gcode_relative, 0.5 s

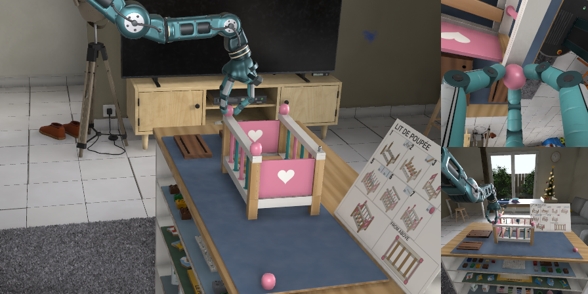R 615 -18 209, -23 6 -97, -94 24 24, 25, tips 0 -22 152, 19 11 152, -17 10 152. Base. Camera 63 -1745 795, 28 89 -36, 96 -28 4

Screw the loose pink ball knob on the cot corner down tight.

G91 G1 X-1.2 Y-0.9 Z-0.3 A-0.2 B0.1 C-55.0 S10.4
M100 (thumb) 0.0 2.9 -1.5
M100 (index) -2.9 -1.7 -1.2
M100 (middle) 3.4 -2.4 -2.3
